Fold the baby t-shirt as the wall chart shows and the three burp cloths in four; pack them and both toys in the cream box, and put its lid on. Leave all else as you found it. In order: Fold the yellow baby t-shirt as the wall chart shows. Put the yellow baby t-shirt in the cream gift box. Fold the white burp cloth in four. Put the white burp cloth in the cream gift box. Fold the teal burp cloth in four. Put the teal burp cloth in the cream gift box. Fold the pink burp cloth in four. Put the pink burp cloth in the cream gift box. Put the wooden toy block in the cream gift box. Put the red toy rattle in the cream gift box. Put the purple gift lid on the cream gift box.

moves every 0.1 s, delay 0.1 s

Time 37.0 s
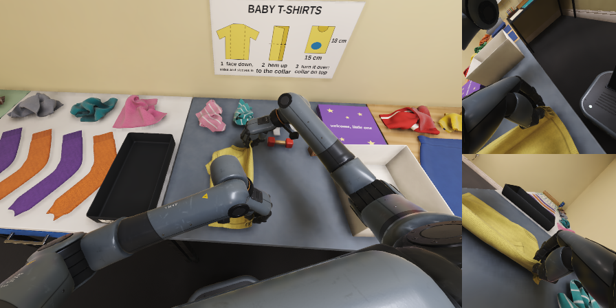C553 R518650375482598501402482505000t517541622i524558624m506557625r487551621e579604294 L514650305482598500402482505000t517456621i525441624m506442624r487446621e421607266 E486553

R518516499500500503500 L519515498501500504500
R518514499500500503500t504529485 L518513498500500503500
R516511499500500503500 L516510499500500502500
R512507499500500502500 L512508499501500502500
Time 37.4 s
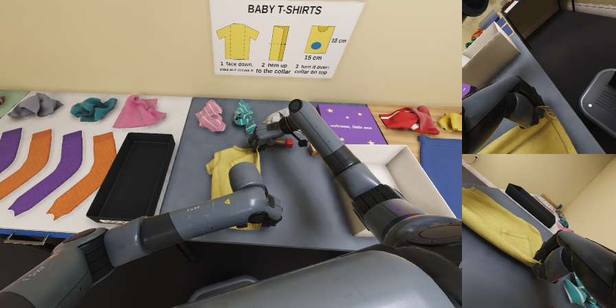C553 R525657375476597501403476505000t517541622i524557625m506557625r487551621e581605292 L521657305476597500403476505000t517456621i525441624m506442624r487446621e429608269 E486553

R508505499500500501500 L508505499
R504503500 L504503499
R502501500 L501501499500500500500
L500500500
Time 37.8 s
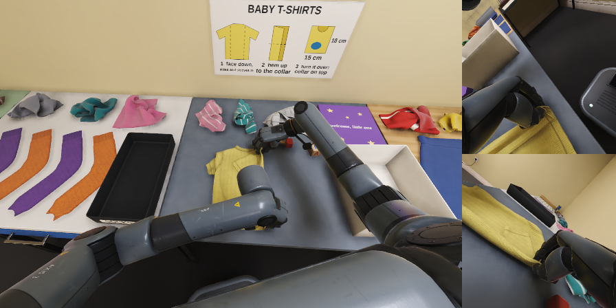C553 R528659375475597501403475505000t517541622i524557625m506557625r487551621e581605292 L524659305475597501403474505000t517456621i525441624m506442624r487446621e433608270 E486553

hold
Rt504528486 Lm500508497
Rt502518492i499489495m500495497r500505500 Lt503486493i499510496m500503498r500496500
Rt500498499i500503499m500506499r499514501 Lt501506500i500498499m500494500r499489500
Rt500483501i501512500m500513500r498517500 Lt500520503i501489501m500488501r499485500
Rt499480502i501514501m500513501r499511499 Lt500523503i501487501m500488501
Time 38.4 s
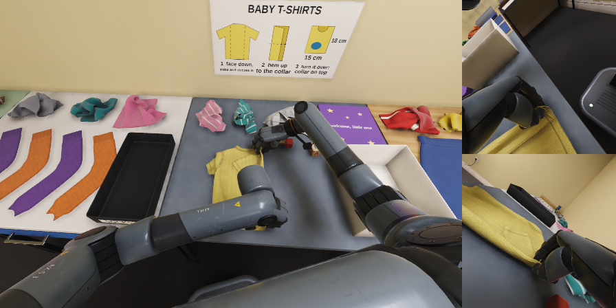C553 R529659375475597501403475505001t517541622i525558624m506559624r487557622e581605292 L524659305474597501403474505000t517456621i525441623m506440623r486441621e434608270 E486553

Ri501511501m500509501r499508499 Lr499493500
R500500500500500501500t500494500i500504500m500503500 Lt500506500i500497500
Rt500499500 Lt500501500
Ri500499500
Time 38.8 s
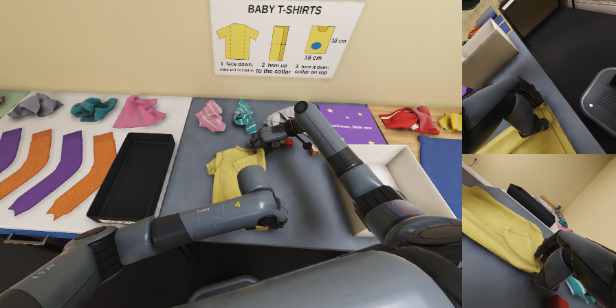C553 R529659375474597501403474505033t517522624i526572625m506571625r485571621e581605292 L524659305474597501403474505033t517478623i526429625m506429624r485429621e434608270 E486553

hold
hold
hold
R501495499500500498500i500501500 L501495500500500499500
R503489499500500497500t500499500m500501500r500501500 L503488499500500498500t500501500i500499500m500499500r500499500
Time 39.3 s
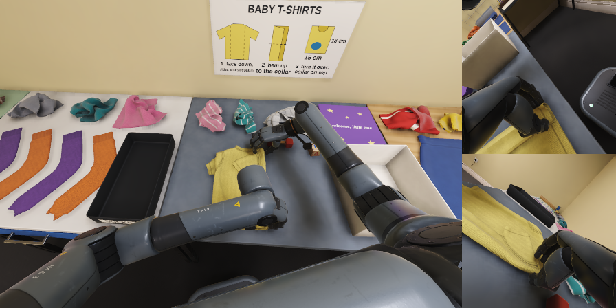C553 R529659375474597501403474505032t517522624i526571625m506571625r485571621e581605292 L524659305475597501403475505032t517478623i526429625m506429625r485429621e434608270 E486553

R504482499500500496500 L503482499500500496500
R503477499500500495500t500498500i500501500m500502500r500502500 L502478500499500495500t500502500i500498500m500499500r500498500
R499474499500500494500i500501500r500501500 L498474501499500494500i500499500m500499500r500499500
R494473499500500493500 L494473501500500493500
